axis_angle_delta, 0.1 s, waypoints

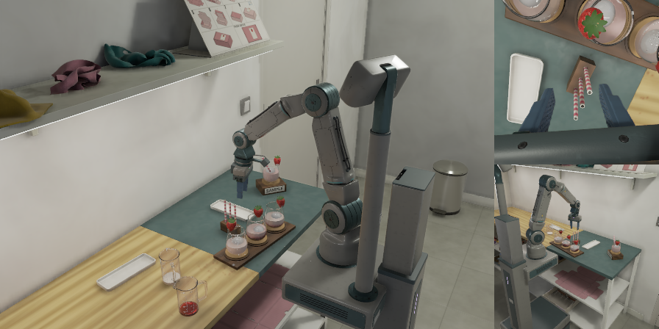R 485 -32 189, 6 2 -100, -29 96 0, 53. Base. Camera -399 1248 1015, 51 -76 -42, -84 -55 -2

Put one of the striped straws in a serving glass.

position: 1.8 2.3 -0.1; rotation: -0.22 0.70 -0.67 4.6
base: 0.0 0.0 0.0
